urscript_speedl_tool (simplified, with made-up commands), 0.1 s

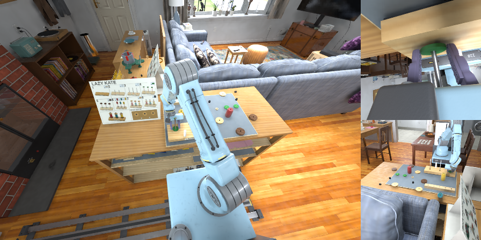R -53 654 449, 10 85 -52, 99 -3 15, 39. Base. Head -10 52. Camera 716, 0 79 62, 100 0 0

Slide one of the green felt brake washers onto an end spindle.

speedl(in_tool([0.003, 0.000, 0.002, 0.00, 0.00, 0.00]), a=5)
rq_move(67)
set_base([0.000, 0.000, 0.00])
set_head([0.00, 0.00])
